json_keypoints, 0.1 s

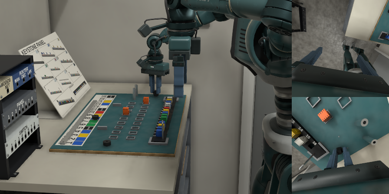R 456 -519 924, 0 0 -100, 92 -39 0, 18. L 292 297 1180, 0 0 -100, 0 -100 0, 110. Base. Camera 216 1381 1487, 14 -95 -30, -99 -14 -2
{"right": {"points": [455.8, -519.8, 1043.7, 438.3, -511.9, 923.7, 473.1, -526.9, 923.7]}, "left": {"points": [292.3, 297.1, 1300.4, 292.5, 232.1, 1180.4, 292.3, 362.1, 1180.4]}, "base": [0.0, 0.0, 0.000]}

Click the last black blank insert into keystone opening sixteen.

{"right": {"points": [449.7, -513.7, 1087.7, 440.3, -509.7, 967.7, 458.9, -517.0, 967.7]}, "left": {"points": [292.0, 297.3, 1300.5, 292.2, 232.3, 1180.5, 292.0, 362.3, 1180.4]}, "base": [0.0, -0.1, 0.000]}
